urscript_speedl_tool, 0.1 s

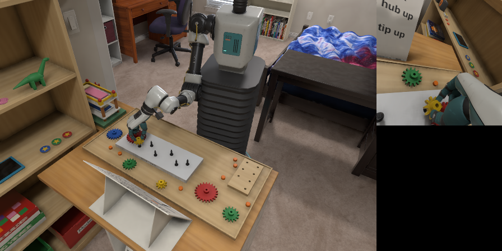R -219 803 851, 0 100 0, -94 0 -35, 7, tips 15 32 124, 15 63 125, 7 44 63, -10 42 56, -22 41 51. Base. Camera 886, 1 65 76, 100 -1 0

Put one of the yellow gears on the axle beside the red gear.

speedl(in_tool([0.001, 0.001, 0.021, 0.00, 0.00, 0.00]), a=5)
rq_move(255)
set_thumb([0.000, 0.000, 0.000])
set_index([0.000, 0.000, 0.000])
set_middle([0.000, 0.000, 0.000])
set_ring([0.000, 0.000, 0.000])
set_little([0.000, 0.000, 0.000])
set_base([0.000, 0.000, 0.00])
